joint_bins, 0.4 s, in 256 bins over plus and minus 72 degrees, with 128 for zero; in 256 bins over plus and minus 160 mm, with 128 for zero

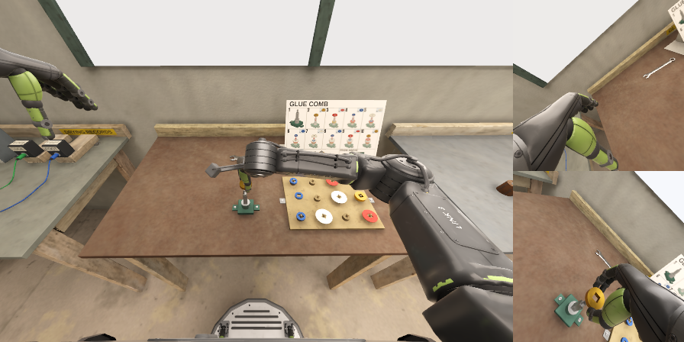R joints 78 18 -82 108 44 -86 73, 469 37 127, 1 1 -100, 97 26 1, 36, tips 15 21 124, 24 72 126, 6 72 125, -10 43 56, -22 42 51. L joints 106 75 -63 103 86 -98 27, 434 393 381, 0 0 -100, -100 0 0, 96, tips 15 12 123, 21 -106 124, 4 -106 125, -13 -107 122, -28 -104 102. Torso joints 454. Base. Head 0 46. Camera 104 3 562, 69 0 -72, 0 -100 0

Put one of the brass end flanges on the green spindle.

125 127 126 130 124 128 130 56 128 128 128 128 128 128 128 128 128 128 128 128 128 128 128 128 128 128 128 128 128 128 255 128 128 128 128 128 128 128 128 128 128 128 128 128 128 128 128 128 128 128 128 128
